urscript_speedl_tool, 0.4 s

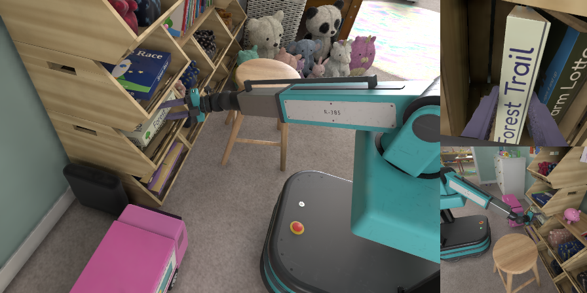R -182 757 871, -97 25 -4, 25 97 -7, 42. Camera 1157, 5 73 68, 100 -7 0

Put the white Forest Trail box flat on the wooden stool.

speedl(in_tool([-0.046, -0.033, -0.199, 0.13, -0.19, -0.08]), a=5)
rq_move(180)
